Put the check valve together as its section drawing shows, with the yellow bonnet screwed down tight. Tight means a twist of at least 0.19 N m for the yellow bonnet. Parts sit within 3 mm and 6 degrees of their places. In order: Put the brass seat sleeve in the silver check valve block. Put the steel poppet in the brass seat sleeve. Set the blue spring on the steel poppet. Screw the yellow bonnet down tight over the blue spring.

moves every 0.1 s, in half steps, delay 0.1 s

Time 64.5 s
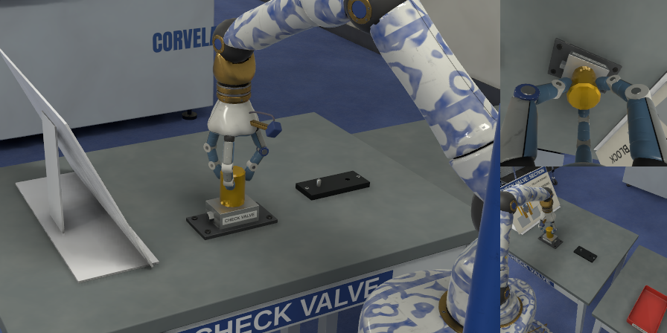C525 R497661587500600500401500483038t500473646i524513646m477514646e547566531

R502496500500602502500
R500496500502602500500
R500496500502602500500e478508477
R500496500502602502500
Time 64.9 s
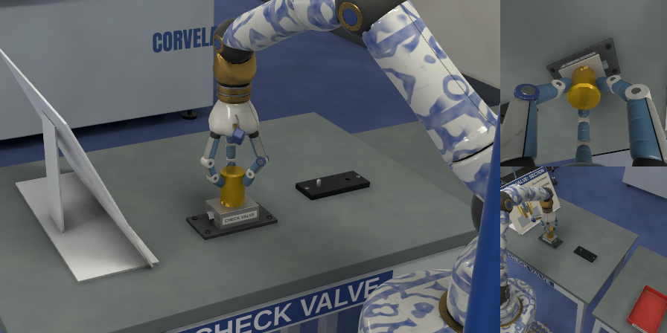C525 R497661587500600500419500558038t500473646i524513646m477513646e543568527

R500496500502600502500
R500496500500600500500
R500494500500602500500
R500494500502602500500
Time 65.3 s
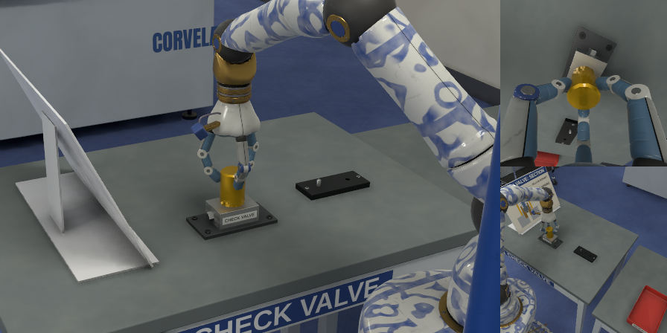C525 R497661587500600499483501599038t500473646i524513646m477513646e539570524

R500496500502602500500e478512477
R502494500502602502500
R502494500502602500500
R500494500502602500500
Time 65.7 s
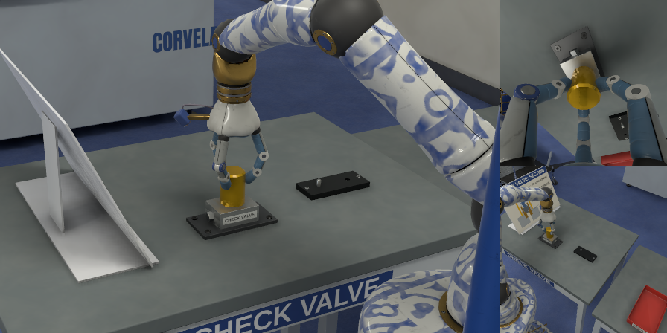C525 R497661587500600499558501581038t500473646i524513646m477513646e535573520

R500494500502600500500
R502494500502600500500
R502494500502602500500e479520479
R502494500502602500500
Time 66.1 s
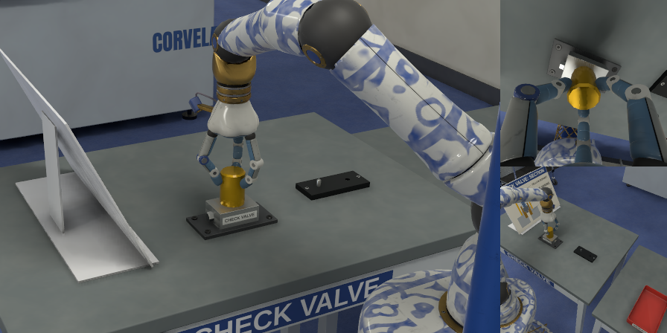C525 R497661587500600500599500516038t500473646i524513646m477513646e530576516

R502494500502602500500
R502494500502602502500
R502494500502602502500
R502494500500578500500
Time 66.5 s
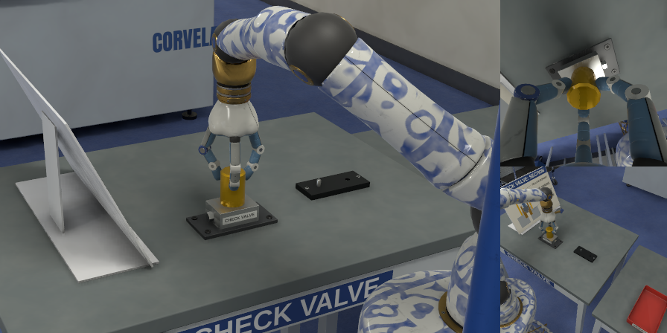C525 R497661587499600500581501441038t500473646i524514646m477514646e527580513

R502494500500536498500
hold
R502494498500500500500
hold
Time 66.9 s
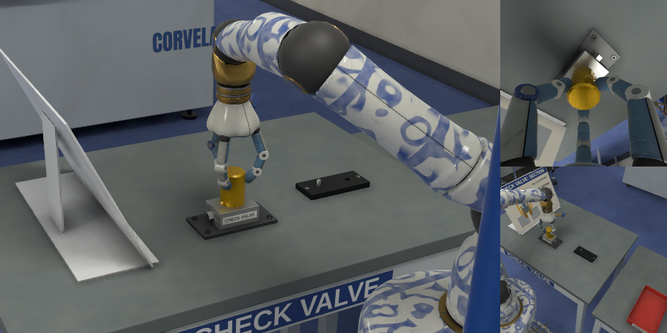C525 R497661587500600500563500422038t500473646i524514646m477513646e526581513

hold
Rt500512496i485492494m516490493
Rt500501500i499500500m501500500
Rt500499500i501500500m499500500
Rt500499500i501501500m499501500
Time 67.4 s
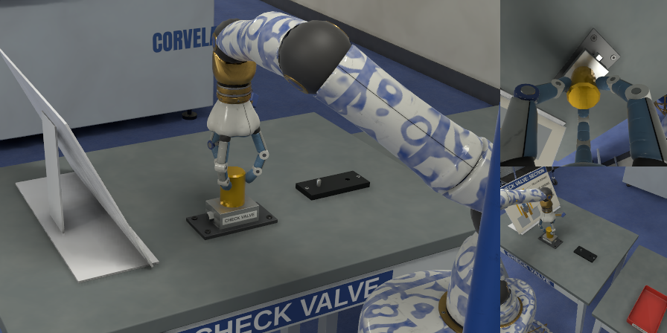C525 R497661587500600500563500423042t500471647i525514647m475514647e526581513

R500496500t500499499i501501499m499501499
Rt500498499i502501499m498501499
Rt500494500i505503500m495503500
hold
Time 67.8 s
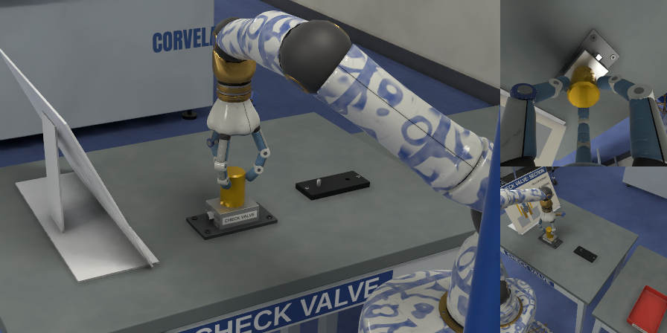C525 R497660587500600500563500423047t500468646i527516646m473515646e526581513

Rt500497500
Rt500499500
R500500500500476500500e500500500
R500500500500430500500
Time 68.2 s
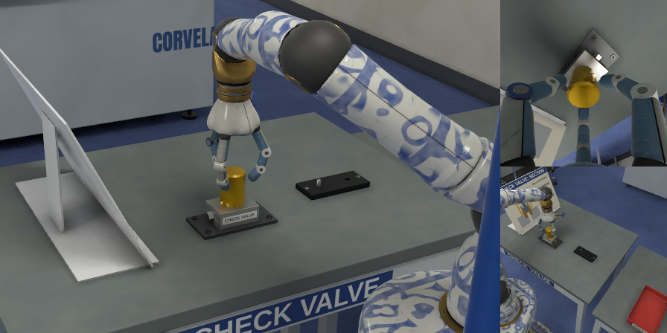C525 R497660587500600500569500428054t500465646i530517646m470517647e526581513

R502500500500402498500
R502498500498394498500
R500498500498392500500
R500500500500392500500e517482513
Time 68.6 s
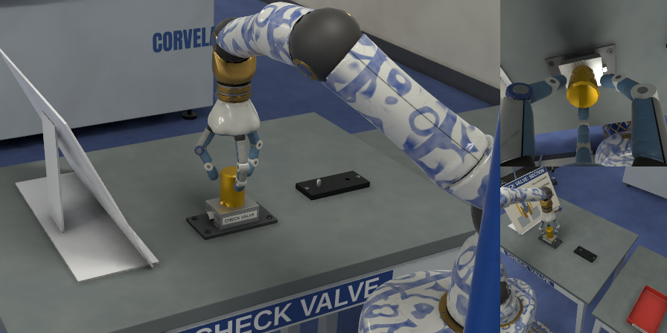C525 R497660587500600500600500499054t500464646i530517646m470517647e531576516

R500500500500392500500
R500500500500392498500
R502498502498394498500
R500498500498394500500
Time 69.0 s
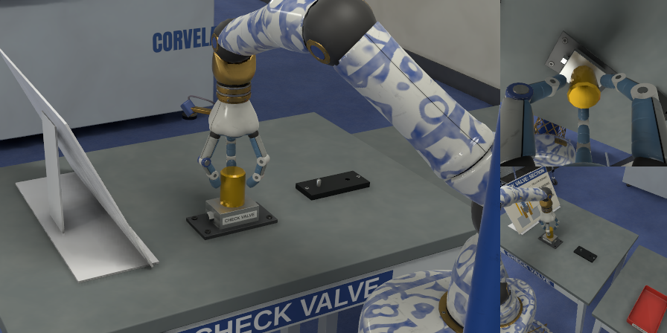C525 R498660587500600500568500573054t500464646i530518646m470517647e535572520

R500500500498392500500e517488515
R500500500500392500500
R500500500500394498500
R500498500498394498500
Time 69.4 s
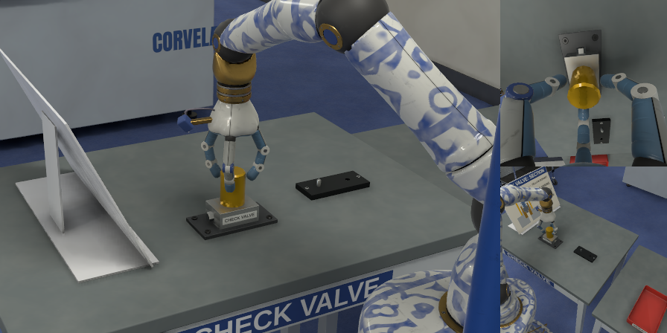C525 R498661587500600501492499600054t500464646i530518646m470517647e539569523

R500500500498392498500
R500500500498392500500
R500498500498392500500e517492515
R500500500500394500500
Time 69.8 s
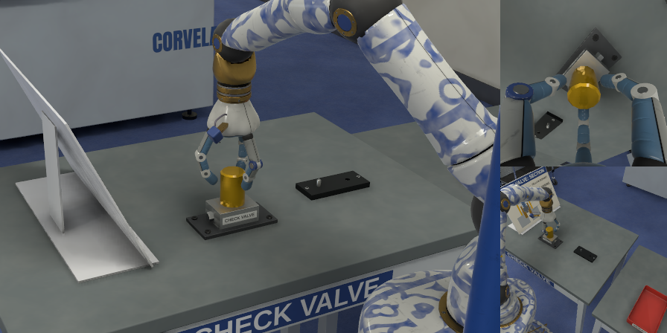C525 R498660587500600500420500560054t500464646i530518646m470517647e544567527

R500500500500394498500
R500498500500392498500
R500500500498392498500
R500500500498394498500
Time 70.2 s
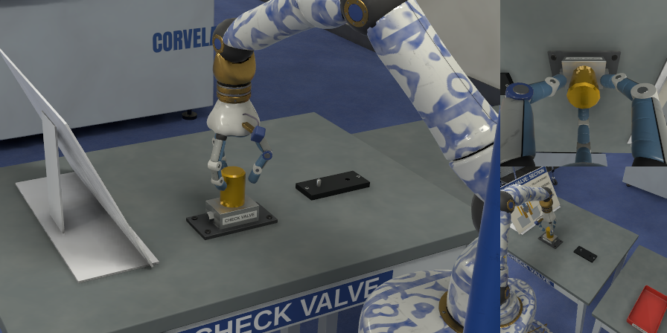C525 R497660587500600500402500482054t500464646i530518646m470517647e548566531

R500500500498394500500
R500500500500392500500e515498513
R500500500500392500500
R500500500500392500500
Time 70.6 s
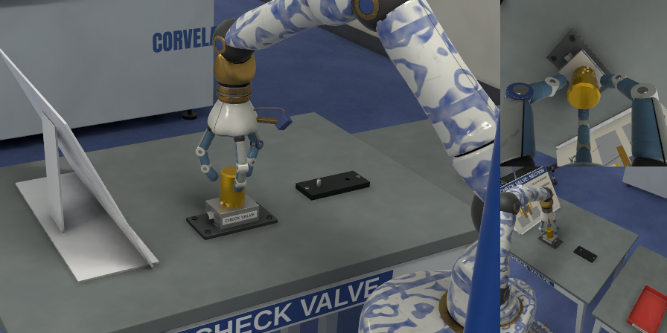C525 R497661587500600500447500415054t500464646i530518646m470517647e551566535

R502498502500394498500
R500498500500394498500
R500500498498392500500e513500515
R500500500498392500500
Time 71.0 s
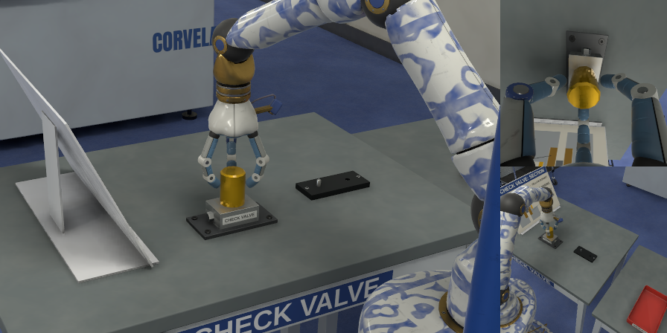C525 R497660587500600500528500404054t500464646i530518646m470517647e555566539

R500500500500416500500t500505500i495497500m505497500
R500500500500454500500t500510500i491495500m510494500
R500500500500482500500t500511500i490494500
Rt500503499i495497498m505497498
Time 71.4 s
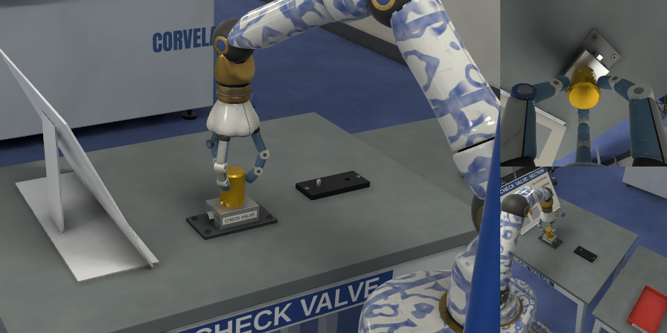C525 R497660587500600500565500424041t500472647i525515647m475514647e557566541

Rt500510496i485491493m515492493
Rt500519491i475485485m526486485
R500498500500526500500t500523489i471483482m529484482
R500498500500568500500t500522490i472483483
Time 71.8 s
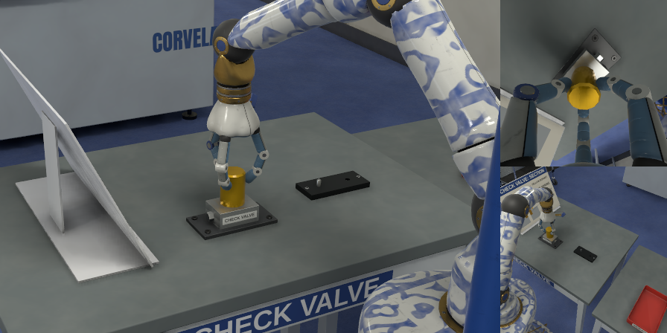C525 R497661587500600500559500419038t500473646i524514646m477513646e556566541

R500498500500596502500m528484483
R502498500502606502500t500521490
R502496500502606500500
R502496500500606500500e479500479
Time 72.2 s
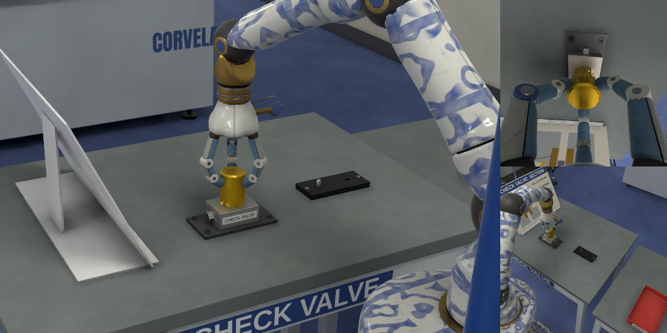C525 R497661587500600500485500401038t500473645i524513646m477513646e553566537

R502496500500606502500
R502496500500606502500
R502496500500606500500
R500496498502606500500
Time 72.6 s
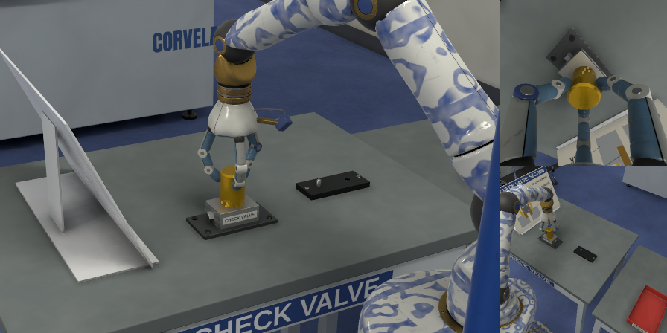C525 R497661587500600500417500444038t500473645i524514646m477514646e549566533

R500496498502606500500
R502496498500604502500
R502496500500604502500e481504479
R500496500502606500500
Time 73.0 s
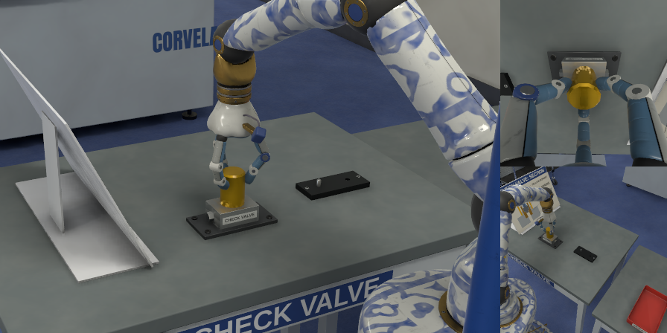C525 R497661587500600499402500522038t500473645i524513646m477514646e545567529

R500496498502606500500
R500496498502606502500i471485484
R500496498502606500500
R500496500502606500500
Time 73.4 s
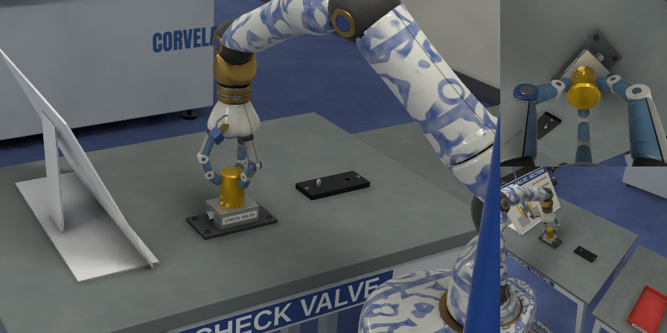C525 R497661587500600500450500586038t500473645i524514646m477513646e541569526

R500496500502606502500
R500496500502606502500e479512479
R500496500502604500500
R500494500502604500500
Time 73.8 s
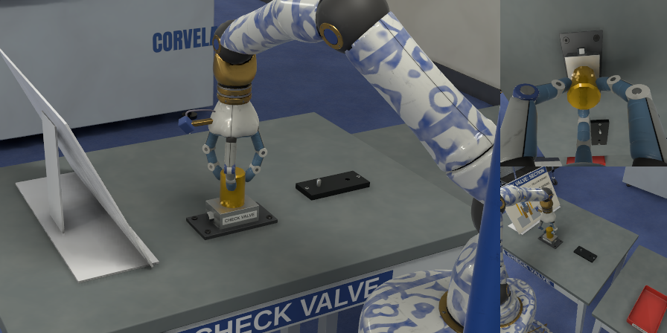C525 R497661587500600500528500596038t500473645i524514646m477513646e537571521

R500494500502606500500
R500494500502606500500
R500494500502606502500e479516481
R502494500502606502500
